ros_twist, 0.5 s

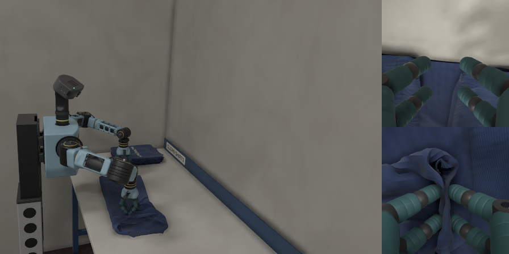R 358 -191 829, 0 0 -100, -87 49 0, 4, tips 18 -11 129, 19 9 128, -19 10 128, -19 -9 129. L 426 273 880, 0 0 -100, 100 -3 0, 28, tips 18 22 131, 19 -22 131, -19 -22 131, -19 22 131. Base. Camera -43 -1719 1750, 41 87 -27, 91 -40 9

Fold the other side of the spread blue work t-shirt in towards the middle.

right_twist: {linear: {x: -0.040, y: 0.021, z: 0.001}, angular: {x: 0.00, y: 0.00, z: 0.00}}
right_gripper: {position: 0.009}
right_thumb: {thumb_x: 0.000, thumb_y: 0.000, thumb_z: 0.000}
right_index: {index_x: 0.000, index_y: 0.006, index_z: 0.002}
right_middle: {middle_x: 0.000, middle_y: 0.007, middle_z: 0.002}
right_ring: {ring_x: 0.000, ring_y: -0.005, ring_z: 0.000}
left_twist: {linear: {x: 0.000, y: 0.000, z: 0.000}, angular: {x: 0.00, y: 0.00, z: 0.00}}
left_gripper: {position: 0.029}
left_thumb: {thumb_x: 0.000, thumb_y: 0.000, thumb_z: 0.000}
left_index: {index_x: 0.000, index_y: 0.000, index_z: 0.000}
left_middle: {middle_x: 0.000, middle_y: 0.000, middle_z: 0.000}
left_ring: {ring_x: 0.000, ring_y: 0.000, ring_z: 0.000}
cmd_vel: {linear: {x: 0.000, y: 0.000}, angular: {z: 0.000}}
